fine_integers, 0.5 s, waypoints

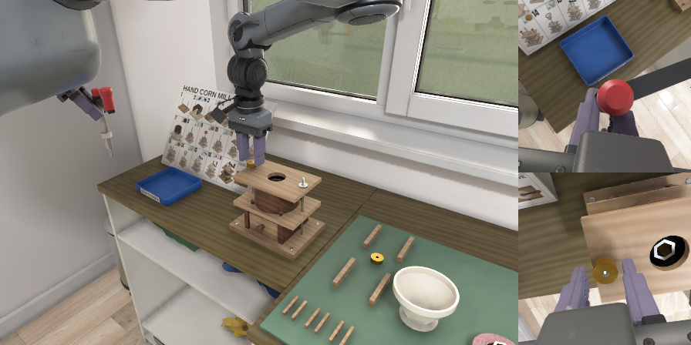R 452 -189 965, 0 0 -100, -35 -94 0, 38. L 453 239 1044, 23 -52 -82, -91 -42 0, 15. Base. Camera -299 -462 1366, 83 28 -49, 30 -95 -3
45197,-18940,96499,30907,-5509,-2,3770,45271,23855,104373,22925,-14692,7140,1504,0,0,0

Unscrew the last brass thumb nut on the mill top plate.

45259,-18974,95332,30894,-5570,7,0,45286,23891,104493,22900,-14671,7163,0,4,-8,2
